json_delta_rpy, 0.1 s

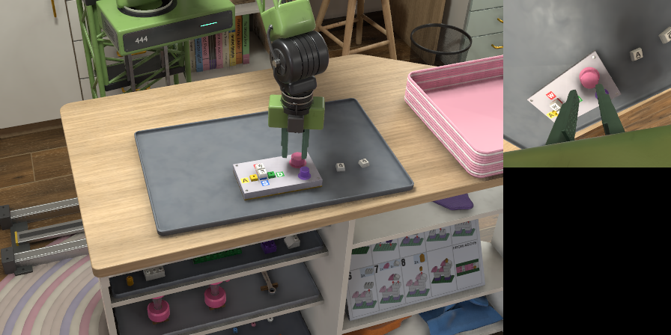R 871 37 57, 0 0 -100, 52 86 0, 30. Base. Camera 1921 -580 1004, -70 34 -63, 44 90 0

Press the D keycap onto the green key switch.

{"arm": {"position": {"x": 6.0, "y": 21.5, "z": 0.1}, "rotation": {"roll": -0.1, "pitch": 0.0, "yaw": -7.6}, "grip": 0.31}}
